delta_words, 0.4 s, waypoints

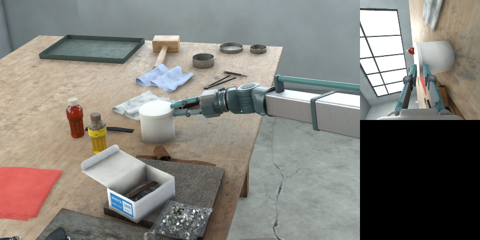R -38 680 1422, -94 24 25, 23 97 -6, 15. Camera 780, -2 45 89, 100 4 0

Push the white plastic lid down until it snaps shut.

R down 6
